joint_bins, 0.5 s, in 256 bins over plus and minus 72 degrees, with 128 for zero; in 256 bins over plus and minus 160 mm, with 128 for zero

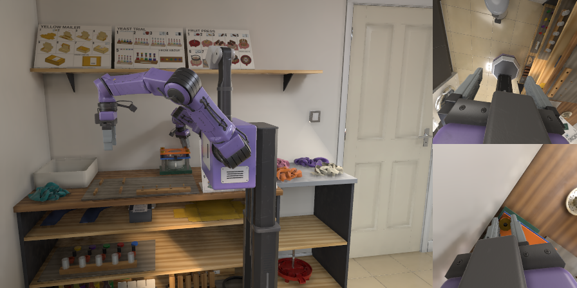R joints 119 57 -78 42 58 -76 67, 139 -888 1012, -25 -24 -94, -71 71 1, 26. L joints 145 19 51 84 -5 -104 77, 499 97 1208, 0 0 -100, 0 -100 0, 94. Torso joints 780. Base. Camera 323 1322 1417, -17 -97 -17, -98 18 0

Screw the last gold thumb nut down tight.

132 125 127 136 127 136 107 101 128 128 128 128 128 128 128 255 128 128 128 128
